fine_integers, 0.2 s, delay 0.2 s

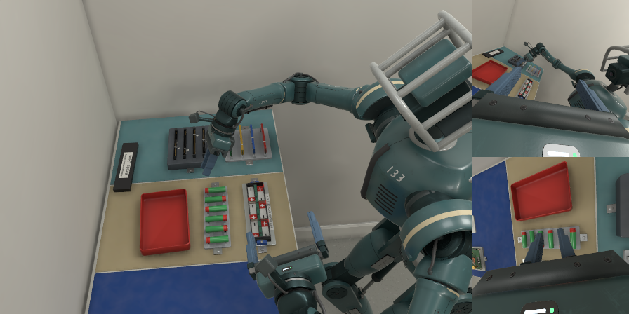R 555 -212 995, 43 28 -86, 13 -96 -24, 29. L 397 235 1263, 3 -100 -7, -95 -5 32, 110. Base. Camera 479 796 1996, -1 -72 -69, -100 6 -5
55458,-21242,99458,-27896,-1089,-6613,2886,39724,23488,126325,14244,-9863,9603,11000,0,0,0

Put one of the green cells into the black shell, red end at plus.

53839,-23798,92268,-30539,-242,-6839,2886,39715,23483,126333,14241,-9863,9604,11000,-3,0,0
